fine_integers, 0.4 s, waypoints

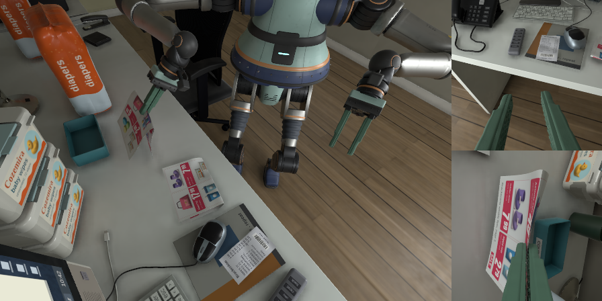R 432 -390 140, 41 -49 -77, 48 -60 64, 2. L 494 166 188, 73 -29 -62, -37 -93 -1, 35. Camera 944 -69 645, -63 -8 -77, -18 98 4
43226,-38990,14037,23289,8239,3063,172,49387,16616,18765,26403,-5191,12924,3527

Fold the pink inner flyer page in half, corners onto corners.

43474,-39256,13297,21327,7571,3718,132,49392,16613,18756,26403,-5192,12923,3527
